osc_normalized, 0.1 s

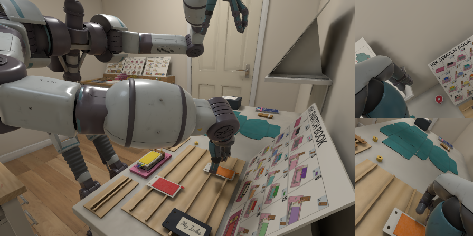R 753 39 37, -1 0 -100, -1 100 0, 34, tips 23 20 139, 23 96 141, 8 54 93. L 660 240 496, 0 0 -100, -100 0 0, 119, tips 22 14 152, 30 -130 154, 6 -130 154. Base. Camera 906 -455 412, -51 78 -36, 84 54 -2

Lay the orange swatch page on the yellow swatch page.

[-0.002, 0.008, -0.055, 0.000, 0.001, -0.013, 0.42, 0.000, 0.000, 0.000, 0.000, 0.000, 0.000, 0.000, 0.000, 0.000, 0.000, 0.000, 0.000, 0.000, 0.000, 0.000, -1.00, 0.000, 0.000, 0.000, 0.000, 0.000, 0.000, 0.000, 0.000, 0.000, 0.000, 0.000, 0.000]
